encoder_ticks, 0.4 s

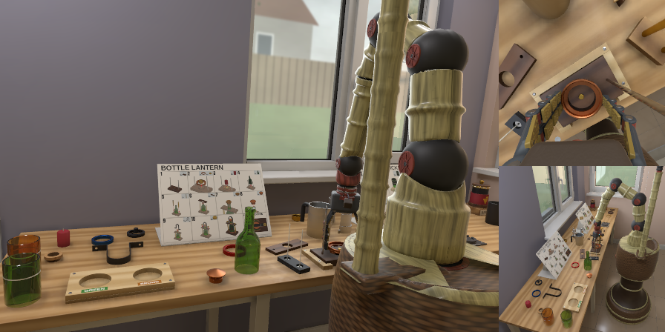R joints 11 9 45 109 1 17 15, 432 -75 52, 1 0 -100, -45 -89 -1, 84. Torso joints 202. Base. Camera -526 600 486, 93 -32 -16, -32 -95 6
2172,2146,2562,3283,2058,2242,2220,84,202,0,0,2048

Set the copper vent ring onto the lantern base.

2171,2158,2569,3276,2059,2232,2220,75,202,0,0,2048
